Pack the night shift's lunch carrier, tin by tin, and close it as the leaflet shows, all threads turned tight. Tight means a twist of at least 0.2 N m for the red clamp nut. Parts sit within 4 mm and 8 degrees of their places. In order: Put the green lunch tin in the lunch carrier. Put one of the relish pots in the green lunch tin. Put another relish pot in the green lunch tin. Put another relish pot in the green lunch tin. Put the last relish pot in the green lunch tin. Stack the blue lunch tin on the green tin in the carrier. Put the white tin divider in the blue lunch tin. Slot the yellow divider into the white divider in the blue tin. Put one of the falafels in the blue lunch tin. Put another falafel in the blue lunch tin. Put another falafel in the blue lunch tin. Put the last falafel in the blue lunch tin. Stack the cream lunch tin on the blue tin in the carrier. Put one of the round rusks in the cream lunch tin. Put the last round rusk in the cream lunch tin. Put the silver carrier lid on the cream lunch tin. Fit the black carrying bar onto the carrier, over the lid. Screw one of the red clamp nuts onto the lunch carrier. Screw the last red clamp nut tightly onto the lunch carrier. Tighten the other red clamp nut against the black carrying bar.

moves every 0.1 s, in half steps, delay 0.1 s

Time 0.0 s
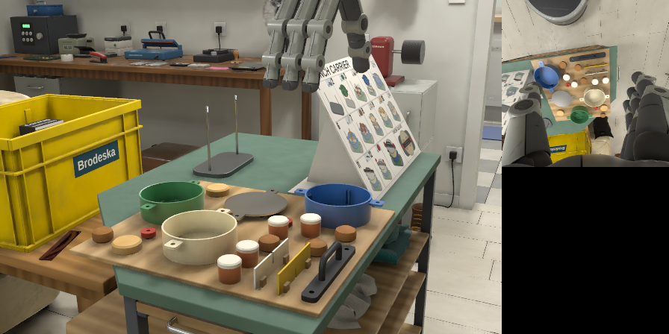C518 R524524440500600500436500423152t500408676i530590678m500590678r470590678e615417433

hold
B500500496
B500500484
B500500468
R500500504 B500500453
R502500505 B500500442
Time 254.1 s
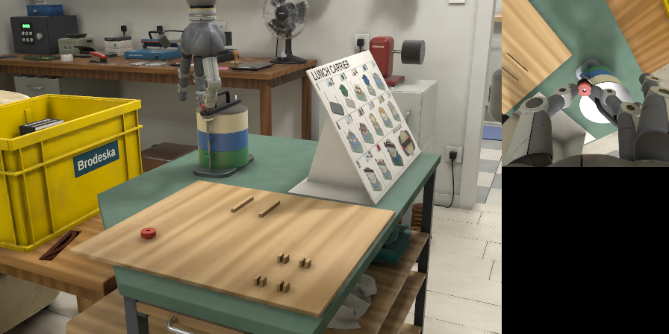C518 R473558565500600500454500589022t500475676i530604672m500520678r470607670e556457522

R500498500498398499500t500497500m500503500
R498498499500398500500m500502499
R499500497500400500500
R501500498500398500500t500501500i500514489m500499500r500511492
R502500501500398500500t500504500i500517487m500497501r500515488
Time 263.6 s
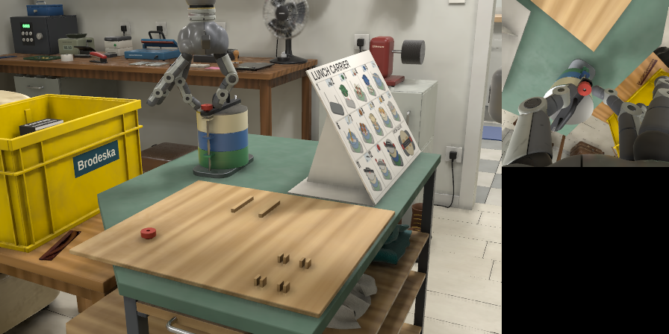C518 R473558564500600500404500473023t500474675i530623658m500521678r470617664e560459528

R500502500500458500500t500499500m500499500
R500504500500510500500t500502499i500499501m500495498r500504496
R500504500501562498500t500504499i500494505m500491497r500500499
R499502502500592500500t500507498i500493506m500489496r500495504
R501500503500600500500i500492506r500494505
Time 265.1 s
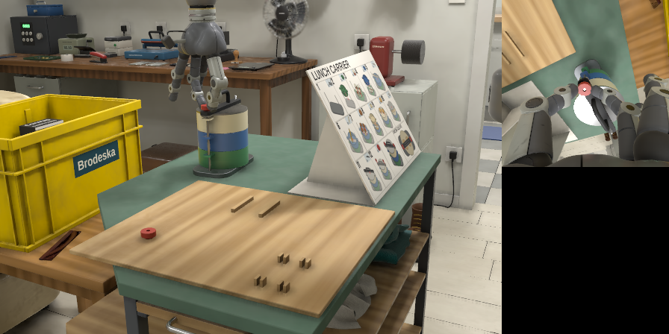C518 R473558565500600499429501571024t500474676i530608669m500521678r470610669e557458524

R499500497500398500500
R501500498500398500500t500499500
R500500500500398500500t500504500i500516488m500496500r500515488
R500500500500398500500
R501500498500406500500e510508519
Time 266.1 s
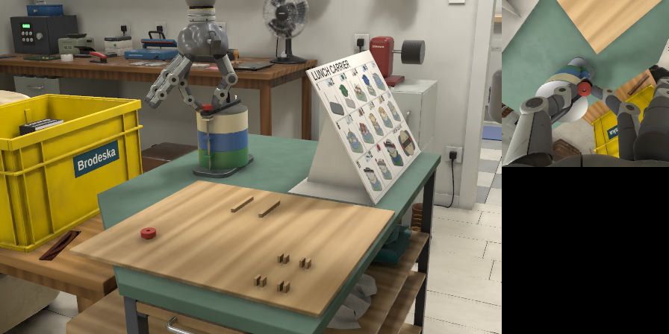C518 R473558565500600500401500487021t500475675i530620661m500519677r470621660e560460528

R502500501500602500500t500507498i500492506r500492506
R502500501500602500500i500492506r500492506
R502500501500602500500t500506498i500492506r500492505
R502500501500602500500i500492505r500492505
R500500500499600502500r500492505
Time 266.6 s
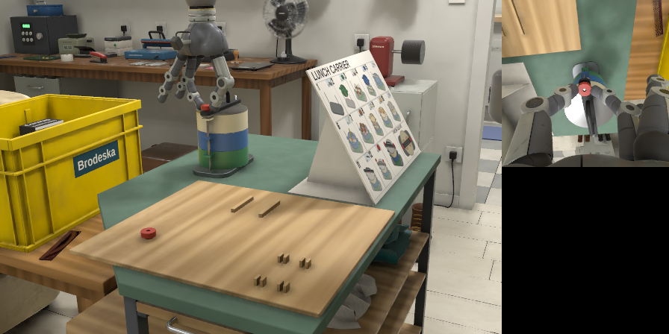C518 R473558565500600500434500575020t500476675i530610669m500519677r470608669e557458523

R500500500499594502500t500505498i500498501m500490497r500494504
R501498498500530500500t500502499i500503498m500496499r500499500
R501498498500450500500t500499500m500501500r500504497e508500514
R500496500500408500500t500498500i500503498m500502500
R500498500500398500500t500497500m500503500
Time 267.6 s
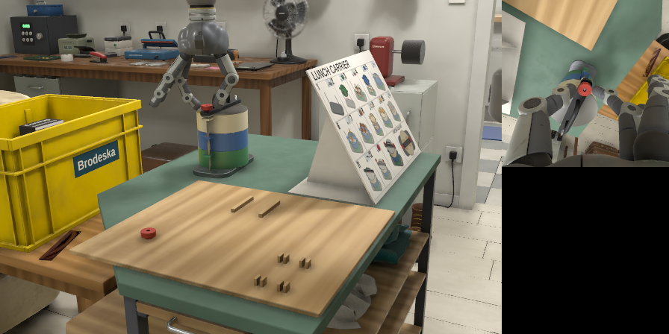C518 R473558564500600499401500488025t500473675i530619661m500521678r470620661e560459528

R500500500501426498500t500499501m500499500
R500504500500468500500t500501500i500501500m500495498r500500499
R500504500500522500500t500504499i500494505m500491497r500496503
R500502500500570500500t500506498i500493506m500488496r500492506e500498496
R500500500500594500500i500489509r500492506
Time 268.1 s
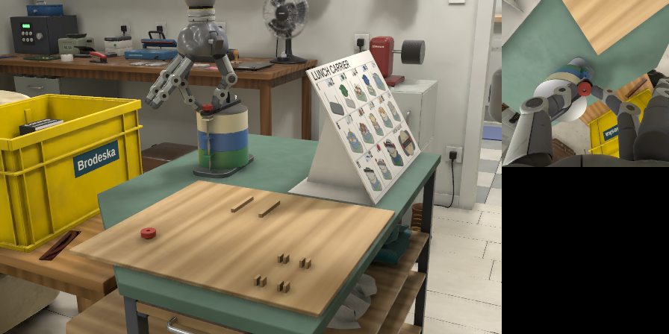C518 R473558564501600500402500479021t500474676i530617663m500519677r470621660e560460528

R501500503500602500500t500508498i500493505r500492506
R502500501500602500500t500507498i500495503r500492506
R502498501500602500500r500492505
R502500501500602500500i500501499m500489496r500492505
R502500501500602500500i500503498r500492505
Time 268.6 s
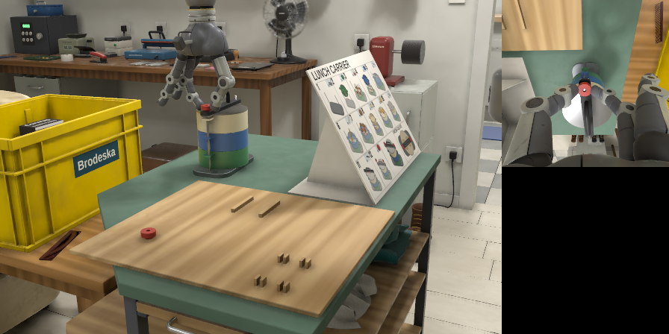C518 R473558565500600499428501569020t500475675i530604673m500519678r470608669e557458524

R502498501500600500500r500492505
R502500501500580500500r500492504
R501500498502540501500r500491504e503496499
R501498498502510501500
hold
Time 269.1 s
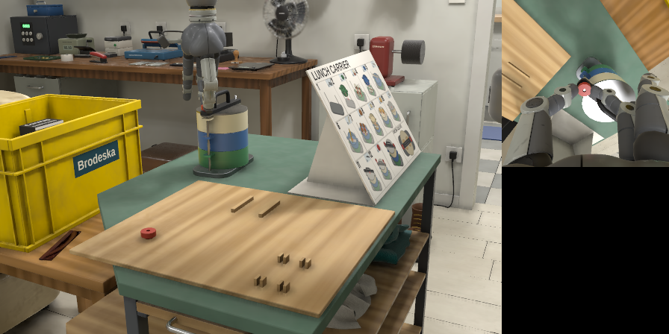C518 R473558565500600500477500597020t500475675i530604673m500519678r470597675e557457522

hold
R500498500498456499500t500504499i500502499m500494498
R500496500498414499500t500501500i500501500m500499500r500501500
R501496498500400500500t500498500m500501500
R501496498500398500500t500497500m500502500
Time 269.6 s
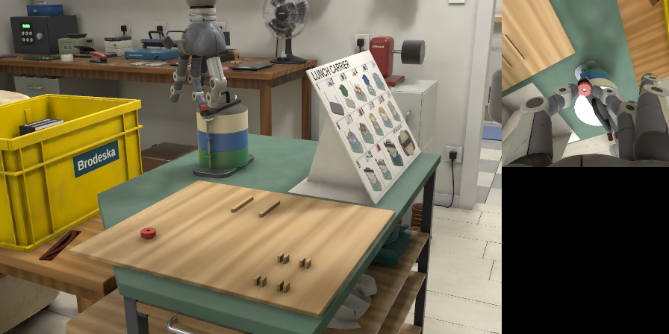C518 R473558565500600499432500573022t500475676i530605673m500520678r470596675e558458524

R498498499500398500500t500496500m500503500
R498502499500400500500m500502499
R500500500500400500500t500505500i500521484m500499500r500528482
R501500498500398500500t500505500m500500501
R500500500500402500500m500501500
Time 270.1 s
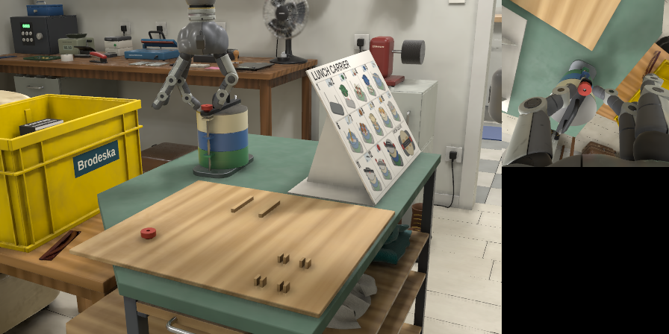C518 R473558564500600500401500484025t500474676i530617663m500522678r470617664e560459528

R500502500500434500500t500501500m500499500
R500504500500478500500t500503499i500501499m500494498r500501499
R500504500500532500500t500506498i500495504m500489497r500495504
R500502500500576500500i500491507r500491507
R500502500500598500500t500504498m500493497e495496492
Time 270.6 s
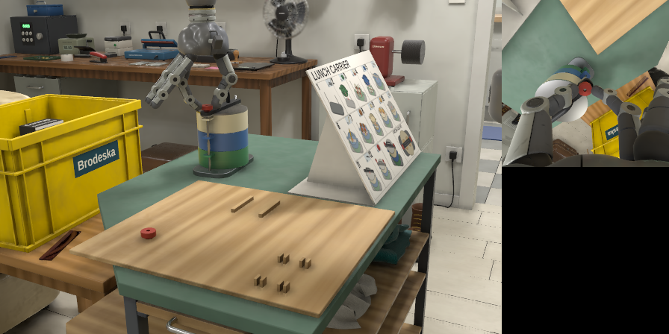C518 R473558565500600500402500483021t500476676i530620661m500520678r470620661e560459528

R500502500500602500500t500505498i500492506m500492497r500492506
R499500502500602500500t500506498i500492506m500491497r500492505
R500500500500602500500i500492505m500490497r500492505
R500500500500600500500i500492505r500492505
R502500501500600500500i500492505r500492505
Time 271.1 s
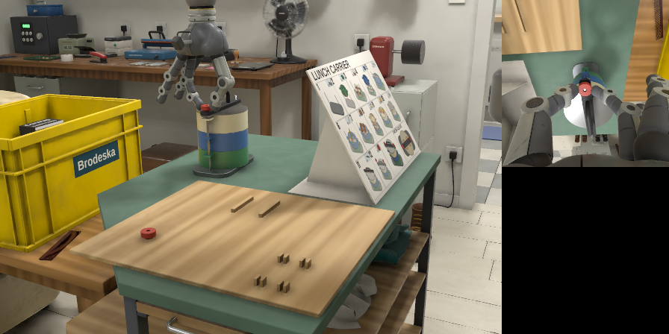C518 R473558565500600499431501572021t500476675i530608670m500520677r470608669e557458524

R502500501500600500500i500492504r500492504
R500498500500548500500t500503499i500498501m500495498r500499501
R500498500502464501500t500499500i500504497m500501500r500505497
R500498500499412502500t500498500m500502500
R500496500500398500500t500497500m500503500e512506524
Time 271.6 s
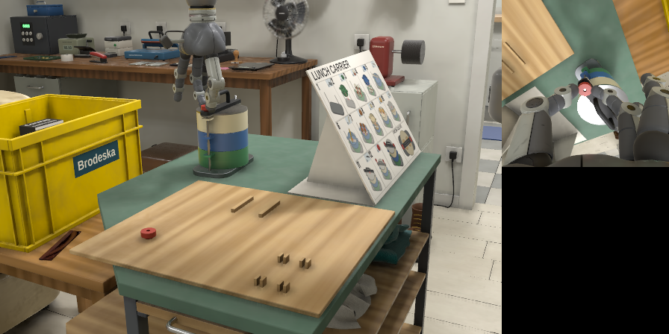C518 R473558565500600499438500578023t500475675i530606671m500522677r470606670e557458523

R498500499500398500500t500497500i500502499
R498500499500398500500
R500500500500398500500t500500501i500515490m500500501r500515489
R501500498500398500500t500504501i500517487m500497501r500517488
R500500500500400500500i500514489m500496501
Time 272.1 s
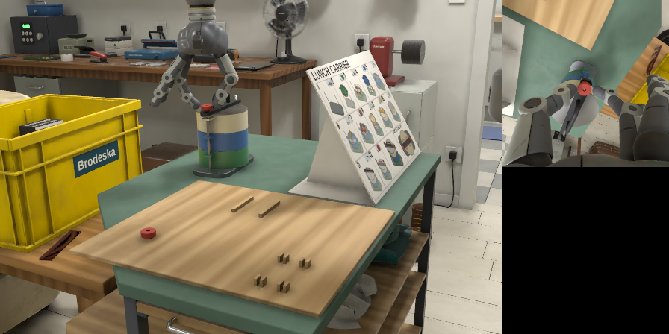C518 R473558565500600499400500492027t500473676i530619662m500523678r470618662e560459528

R500500500500420500500t500505500m500495500
R500502500500460500500t500502499m500497499r500501499
R500504500500510500500t500504498i500502498m500493497r500497502
R500504500500560500500t500507497i500497502m500489495r500493506
R500502500500592500500i500494505r500492506
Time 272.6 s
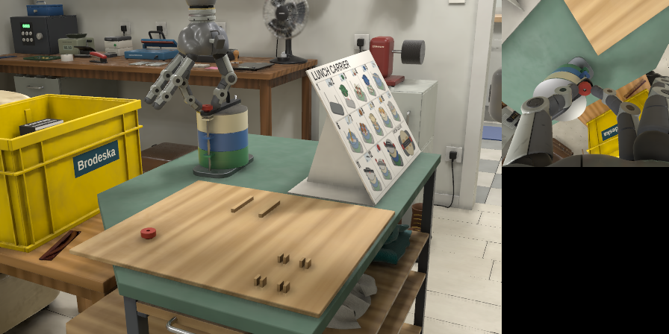C518 R473558565500600499403500475020t500476676i530618663m500520678r470621660e560460528

R500500500500602500500t500508497i500493505m500489496r500492506
R500500500500600500500t500507498i500495503r500492506e495498492
R500500500500600500500i500496503r500492505
R502500501500602500500i500493504r500492505
R502500501500602500500i500493504r500492505
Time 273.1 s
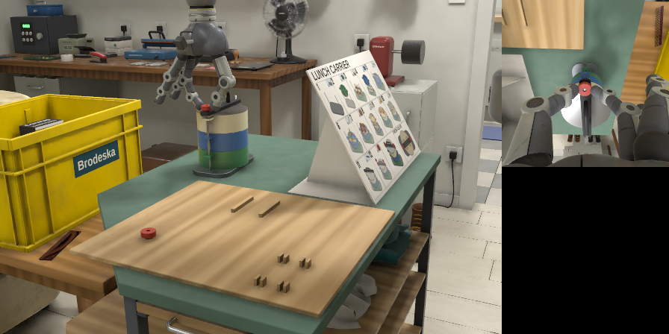C518 R473558565500600499425500567020t500476675i530609669m500520677r470609669e558458525

R502500501500600500500i500496502r500492505
R500500500500588500500t500505499m500493498r500496502
R500498500500550500500t500501500i500503498m500498500r500502498
R500494500t500499500i500503499m500501500r500505497
Rt500497500m500502500r500505497
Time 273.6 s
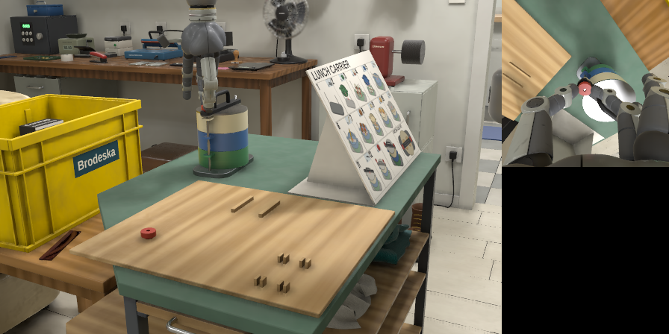C518 R473558565500600499477501597022t500476676i530607671m500521678r470605671e556457522

Rt500496499m500503499
Rt500495500i500501499m500506500r500503498
Ri500506496r500510494
Rm500504500r500511492
R500498500i500515488m500502500r500512491
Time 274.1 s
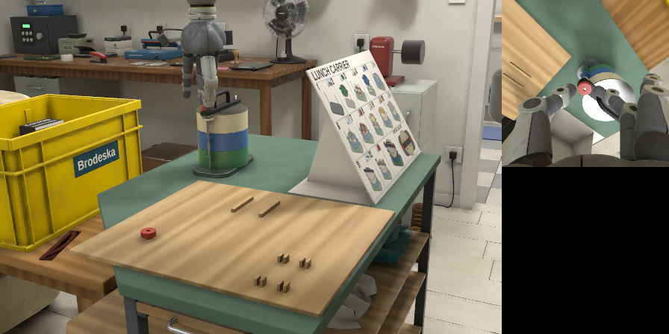C518 R473557565500600499477501597032t500471676i530610669m500526678r470615665e556457522

R500492500i500512491r500508493
R500480496t500498500m500502500r500506495
R496464482i500505496
R492458463i500505495r500502498
R486468435502498501500
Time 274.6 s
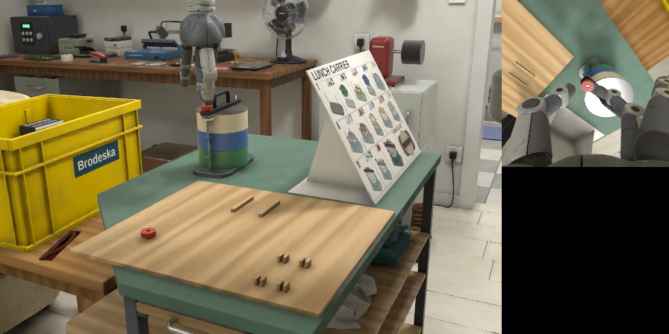C518 R472550561500600499477500597036t500469676i530622660m500529678r470624658e557453519

R480484411502496501500i500503497
R473494394500496500500i500503497
R472498385500496500500i500503497
R474500381501496498500i500503497e490484453
R472500379500496500500i500503497
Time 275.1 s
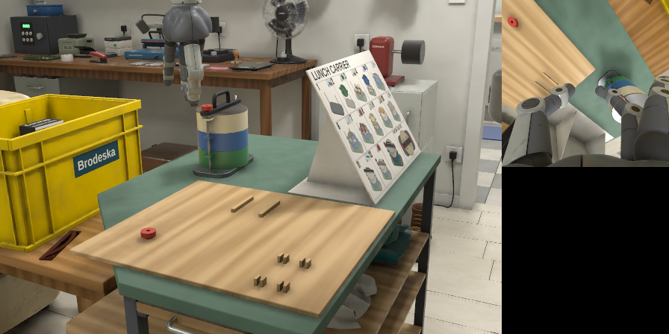C518 R466548532500600501473499596037t500469676i530619662m500529678r470624657e555446506

R472508381500494500500i500503497
R472518381
R473538383500496500500i500506494
R473558388500496500500
R476572393500496500500
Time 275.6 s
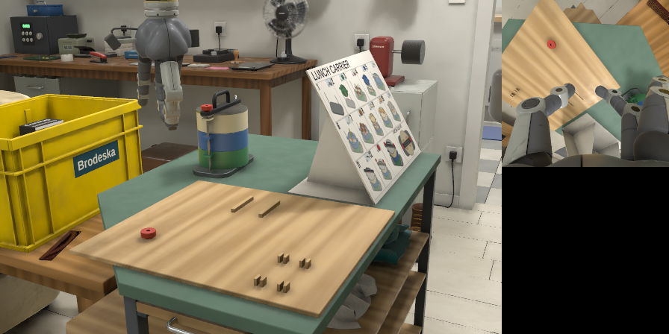C518 R458557499500600501469499595037t500469676i530618662m500529678r470624657e549449492

R474578397499496502500
R478582404499496502500
R481582418
R486576441499498502500
R492560465
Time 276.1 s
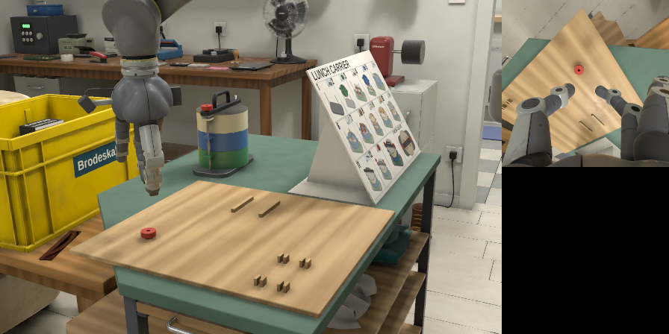C518 R452579475500600501466499594037t500469676i530619662m500529678r470624657e539463481

R497536486e490522498
R499516497e496510505
Re499502504
hold
R500500500
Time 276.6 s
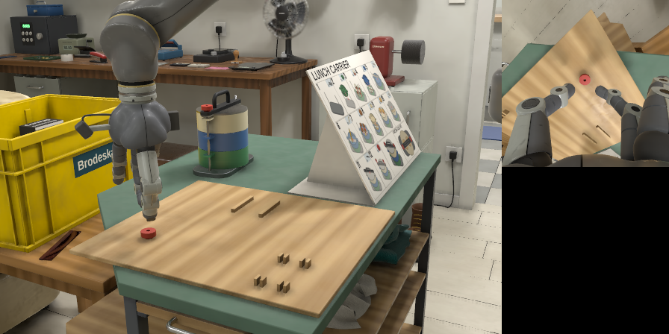C518 R452584473499600501466499594037t500469676i530619662m500529678r470624657e538466480

R500500500
hold
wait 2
R500512500503498499500
R499526502
R500540500
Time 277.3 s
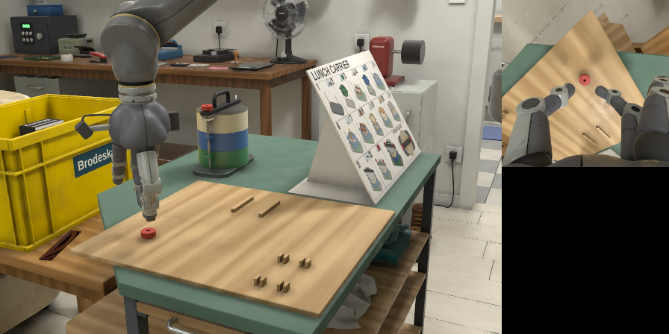C518 R452586473500600502465498594037t500469676i530619662m500529678r470624657e537468480

R499544502
R500538500
R500526500
R502512501
hold
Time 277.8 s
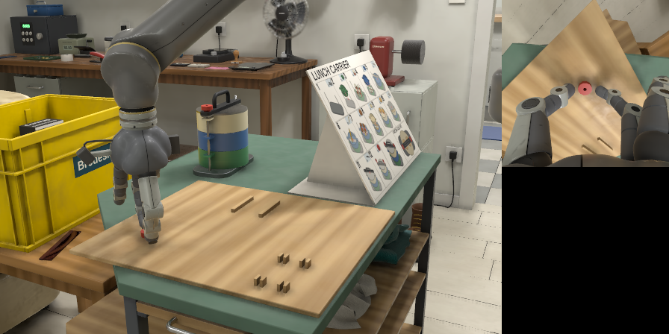C518 R452595474500600502465498594037t500469676i530619662m500529678r470624657e535473480

hold
Rt500504500m500497500
Rt500511500m500489500
Rt500502500i500505495m500497500r500499501
Rt500505499i500502498m500492498r500497503
Rt500507498i500497502m500490497r500494505
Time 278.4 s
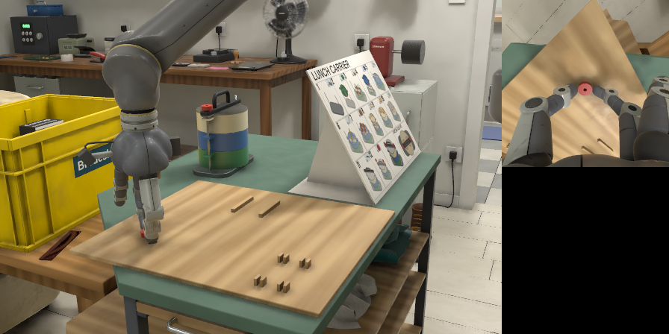C518 R452595474500600502465498594026t500474676i530619662m500523678r470624657e535473480

Ri500494504r500492506
Ri500494504r500492506
Ri500497502r500492506
Rm500491497r500492505
Ri500502498r500492505
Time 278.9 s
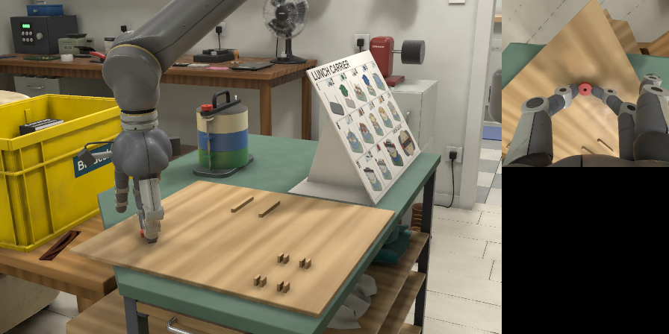C518 R452595474500600502465498594021t500476675i530606672m500521677r470614665e535473480

Rr500492505
R500498500i500503498r500493504
R500492500r500494504
R500482500r500494504
R501464503r500494503
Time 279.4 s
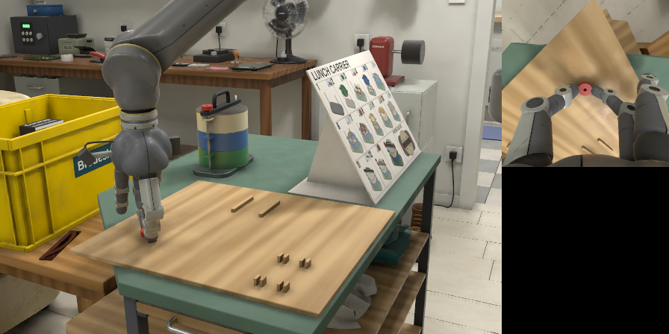C518 R452594474500600502465498594021t500476675i530604673m500521677r470603672e536472480

R501450509500498500500r500493504
R507452526500490500500
R516458549500480500500
R525458577500470500500e525458558
R531454601500462500500
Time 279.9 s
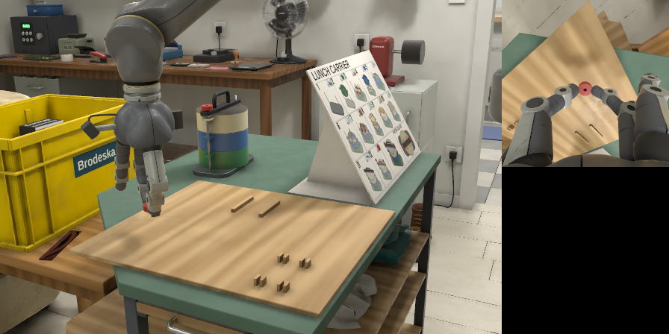C518 R454582482499600502455497589021t500476675i530605673m500521677r470596676e541461487

R534450615498456499500
R535448620499454497500
R536446620501454498500
R538446623501454498500
R538446623501454498500
